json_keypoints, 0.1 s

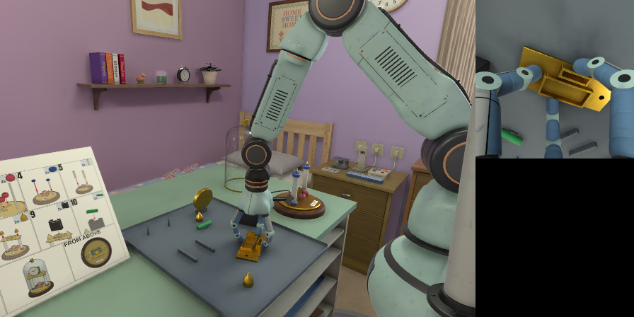R 379 125 873, 2 -7 -100, -31 95 -7, 47, tips 0 -26 145, 32 15 146, -31 14 146. Base. Camera -67 681 1298, 66 -70 -27, -72 -69 3
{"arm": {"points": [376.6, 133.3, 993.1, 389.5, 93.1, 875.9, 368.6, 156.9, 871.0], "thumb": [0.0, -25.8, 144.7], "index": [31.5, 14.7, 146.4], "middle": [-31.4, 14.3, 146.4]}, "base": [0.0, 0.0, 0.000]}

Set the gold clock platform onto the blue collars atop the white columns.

{"arm": {"points": [377.0, 133.0, 993.2, 388.4, 97.2, 875.6, 370.5, 151.9, 871.4], "thumb": [0.0, -31.8, 146.7], "index": [27.5, 15.7, 146.4], "middle": [-27.4, 16.3, 146.4]}, "base": [-0.1, 0.2, 0.000]}
